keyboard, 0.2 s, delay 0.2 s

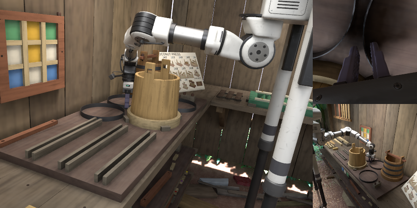R -110 382 1208, -1 100 -6, -7 6 100, 19. Base. Camera 430, 3 29 96, 100 -10 0

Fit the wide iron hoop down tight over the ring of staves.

> x19
